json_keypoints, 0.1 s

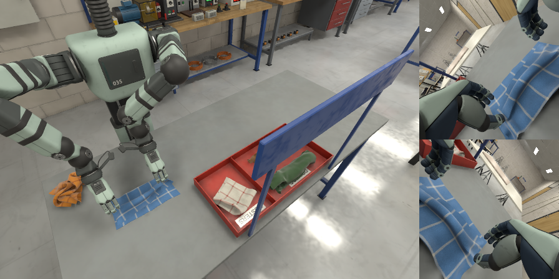R 421 -237 66, 0 0 -100, 100 6 0, 32, tips 13 17 105, 18 62 105, 3 62 106, -11 63 102. L 405 -62 65, -1 -2 -100, -100 -2 1, 32, tips 13 -17 105, 18 -62 105, 3 -62 105, -11 -62 103. Base. Camera 922 -155 770, -58 39 -72, 57 82 -1
{"right": {"points": [420.5, -236.8, 185.7, 394.6, -238.7, 65.7, 446.6, -235.3, 65.8], "thumb": [12.8, 17.2, 104.8], "index": [17.7, 61.6, 105.0], "middle": [3.4, 62.2, 105.6], "ring": [-10.9, 62.7, 102.4]}, "left": {"points": [405.7, -60.1, 185.3, 378.7, -62.5, 65.5, 430.9, -61.6, 65.1], "thumb": [13.2, -16.9, 104.6], "index": [17.6, -61.7, 105.0], "middle": [3.1, -61.9, 105.2], "ring": [-10.6, -62.3, 102.5]}, "base": [0.0, 0.0, 0.000]}

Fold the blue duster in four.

{"right": {"points": [420.8, -234.9, 183.9, 395.4, -235.7, 63.7, 447.3, -235.9, 64.0], "thumb": [12.9, 17.1, 104.9], "index": [17.7, 61.5, 105.9], "middle": [3.4, 62.2, 105.7], "ring": [-10.8, 62.7, 102.5]}, "left": {"points": [405.4, -61.2, 183.5, 378.5, -65.5, 63.7, 430.5, -60.6, 63.3], "thumb": [13.1, -16.9, 104.6], "index": [17.7, -61.2, 105.0], "middle": [3.2, -62.7, 105.3], "ring": [-10.7, -62.2, 102.5]}, "base": [0.0, -0.2, 0.000]}
